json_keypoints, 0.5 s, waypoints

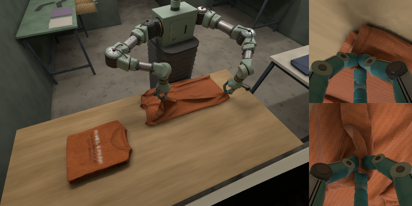R 414 -297 104, 8 -1 -100, -99 9 -8, 2, tips 0 -8 147, 9 5 146, -7 5 147. L 549 169 63, -16 2 -99, 80 -58 -14, 2, tips 0 5 147, 8 -6 147, -9 -6 145. Base. Camera 970 -626 893, -55 26 -79, 45 89 -2
{"right": {"points": [405.0, -295.9, 223.2, 425.2, -298.3, 104.4, 403.1, -296.2, 102.7], "thumb": [0.0, -8.4, 147.4], "index": [9.1, 5.2, 146.2], "middle": [-6.9, 5.1, 146.9]}, "left": {"points": [568.5, 166.1, 181.5, 557.9, 162.7, 61.5, 540.5, 175.2, 64.6], "thumb": [0.0, 5.1, 147.0], "index": [8.1, -6.4, 147.5], "middle": [-9.4, -5.9, 144.9]}, "base": [0.0, 0.0, 0.000]}

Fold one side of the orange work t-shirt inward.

{"right": {"points": [364.1, -293.0, 177.2, 405.4, -296.9, 60.8, 346.4, -291.4, 54.9], "thumb": [0.0, 22.1, 125.6], "index": [-24.8, -14.3, 115.6], "middle": [28.3, -16.4, 112.7]}, "left": {"points": [563.3, 166.6, 158.2, 556.9, 153.1, 35.6, 510.8, 186.8, 48.3], "thumb": [0.0, -24.6, 124.7], "index": [-27.6, 16.3, 113.2], "middle": [22.1, 12.4, 117.1]}, "base": [0.0, 0.1, 0.001]}
